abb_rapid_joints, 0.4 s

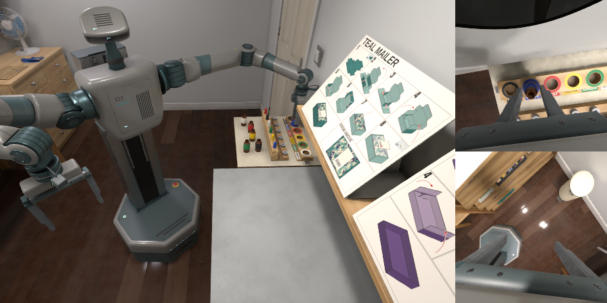R joints -25 120 31 127 -66 76 -132, 436 -372 236, 0 0 -100, 0 -100 0, 128. L joints 100 84 -108 75 93 -82 38, 470 753 58, 0 0 -100, 75 -66 0, 47. Torso joints 648. Base. Camera 1061 -334 856, -55 51 -66, 68 73 0
T_ROB_R: MoveAbsJ [-24.6,120.4,31.2,126.9,-65.9,76.2,-131.5], vmax, fine, tool0;
T_ROB_R: g_MoveTo 128.0;
T_ROB_L: MoveAbsJ [99.5,84.3,-108.2,74.8,93.3,-81.6,38.5], vmax, fine, tool0;
T_ROB_L: g_MoveTo 47.4;
Set_torso [647.8];
Set_base [0.0,0.0,0.0];

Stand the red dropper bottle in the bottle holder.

T_ROB_R: MoveAbsJ [-24.5,120.3,31.2,127.0,-65.9,76.3,-131.5], vmax, fine, tool0;
T_ROB_L: MoveAbsJ [101.9,88.8,-105.7,85.3,90.6,-86.0,44.8], vmax, fine, tool0;
Set_base [-0.1,0.1,0.0];
